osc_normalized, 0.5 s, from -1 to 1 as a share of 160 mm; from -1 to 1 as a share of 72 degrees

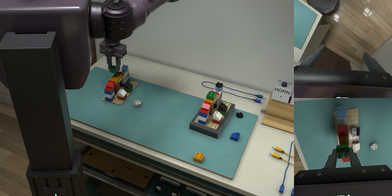R 416 -189 151, 0 0 -100, -47 -88 0, 30. L 432 353 456, 0 0 -100, 0 100 0, 110. Base. Camera -922 -262 991, 80 -5 -60, -5 -100 1

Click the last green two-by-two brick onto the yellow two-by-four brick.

[-0.012, -0.016, -0.093, -0.004, -0.003, 0.015, 1.00, 0.004, 0.002, -0.002, 0.000, 0.000, 0.000, -1.00, 0.000, 0.000, 0.000]
